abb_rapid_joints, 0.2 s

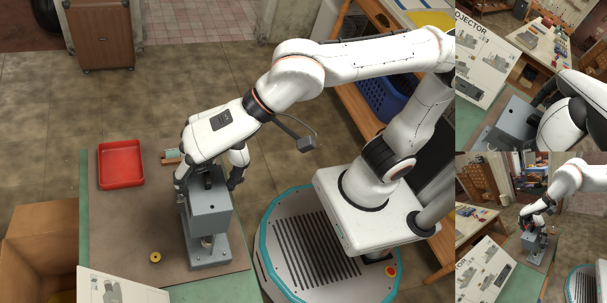R joints -7 -3 91 -19 62 -6, 630 89 282, 3 7 -100, 100 -3 3, 49, tips 22 19 176, 21 114 178, 9 64 89, -14 60 80, -31 59 73. Torso joints 320. Base. Camera 760 455 893, -25 -57 -78, -96 26 11
MoveAbsJ [-6.9,-2.6,91.0,-19.1,61.9,-5.8], vmax, fine, tool0;
g_MoveTo 49.2;
Set_thumb [21.6,18.5,176.4];
Set_index [21.1,113.8,177.9];
Set_middle [8.9,64.2,88.9];
Set_ring [-14.1,60.3,79.8];
Set_little [-31.0,59.3,72.7];
Set_torso [320.2];
Set_base [0.0,0.0,0.0];

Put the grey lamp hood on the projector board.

MoveAbsJ [-3.3,3.9,82.7,-16.9,64.1,-11.1], vmax, fine, tool0;
g_MoveTo 34.0;
Set_thumb [22.7,37.7,174.3];
Set_index [23.5,95.1,175.9];
Set_middle [8.9,64.3,88.7];
Set_ring [-14.3,60.8,79.6];
Set_little [-30.2,58.8,73.2];
Set_base [0.2,0.0,0.0];
